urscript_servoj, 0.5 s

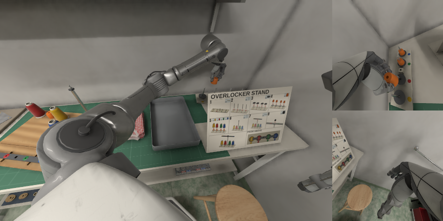R joints 133 59 -93 134 -68 102 -31, 350 -162 322, 0 0 -100, 54 -84 0, 104, tips 9 -10 133, 25 112 135, 7 113 135, -11 113 131. L joints 67 36 -33 72 55 -79 14, 833 213 195, -2 0 -100, -93 38 2, 28, tips 15 -26 134, 26 -71 135, 7 -70 135, -11 -46 60. Torso joints 650. Base. Camera 120 52 552, 56 45 -70, 62 -78 0
servoj([2.3256, 1.0329, -1.6199, 2.3391, -1.1937, 1.7760, -0.5393]) # right
rq_move(0) # right
set_thumb([0.009, -0.010, 0.133]) # right
set_index([0.025, 0.112, 0.135]) # right
set_middle([0.007, 0.113, 0.135]) # right
set_ring([-0.011, 0.113, 0.131]) # right
servoj([1.1730, 0.6310, -0.5790, 1.2630, 0.9671, -1.3847, 0.2360]) # left
rq_move(185) # left
set_thumb([0.015, -0.026, 0.134]) # left
set_index([0.026, -0.071, 0.135]) # left
set_middle([0.007, -0.070, 0.135]) # left
set_ring([-0.011, -0.046, 0.060]) # left
set_torso([0.650])
set_base([0.000, 0.000, 0.0000])

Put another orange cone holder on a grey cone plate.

servoj([2.3261, 1.0338, -1.6190, 2.3403, -1.1921, 1.7754, -0.5387]) # right
servoj([1.2173, 0.5214, -0.6251, 1.0065, 0.9460, -1.2322, 0.1299]) # left
rq_move(222) # left
set_thumb([0.012, -0.041, 0.130]) # left
set_index([0.024, -0.061, 0.133]) # left
set_middle([0.007, -0.067, 0.134]) # left
set_ring([-0.011, -0.045, 0.061]) # left
set_base([0.000, 0.000, -0.0004])
